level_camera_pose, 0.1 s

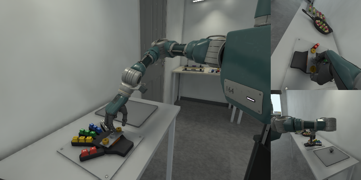R -84 329 497, 6 100 4, -82 7 -57, 32, tips 15 23 124, 24 70 126, 6 70 125, -10 40 66, -21 39 59. Base. Camera 407, -1 31 95, 100 3 0
R479582374506600504418507443032t500500500i500500500m500500500r500500500l500500500 B500500500

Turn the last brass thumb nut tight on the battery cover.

R479582374504600505438507422032
